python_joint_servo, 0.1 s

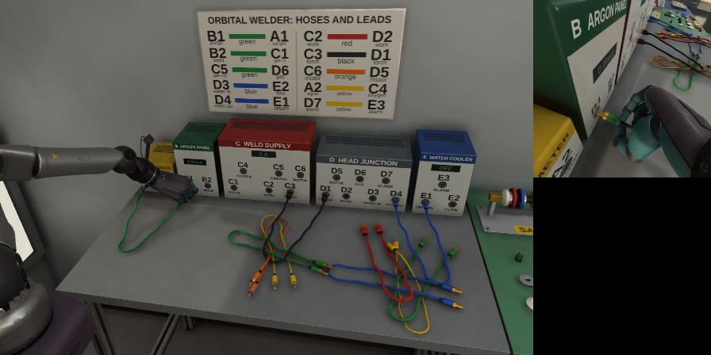R joints -41 83 -64 75 37 34 96, 705 -42 26, 43 -1 -90, -1 -100 0, 0, tips 17 36 107, 19 55 108, 6 44 65, -10 42 58, -22 41 52. Torso joints 687. Base. Camera -316 -541 761, 83 19 -53, 20 -98 -5
arm.servo_j([-0.724, 1.457, -1.125, 1.314, 0.642, 0.598, 1.681])
arm.gripper.move(0.000)
arm.move_thumb(0.017, 0.036, 0.107)
arm.move_index(0.019, 0.055, 0.108)
arm.move_middle(0.006, 0.044, 0.065)
arm.move_ring(-0.010, 0.042, 0.058)
arm.move_little(-0.022, 0.041, 0.052)
torso.move(0.687)
base.move(0.000, 0.000, 0.000)

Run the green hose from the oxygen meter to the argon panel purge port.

arm.servo_j([-0.709, 1.454, -1.135, 1.281, 0.635, 0.620, 1.683])
arm.move_thumb(0.018, 0.039, 0.105)
arm.move_index(0.020, 0.051, 0.107)
arm.move_middle(0.006, 0.044, 0.066)
arm.move_ring(-0.010, 0.042, 0.059)
arm.move_little(-0.021, 0.041, 0.053)
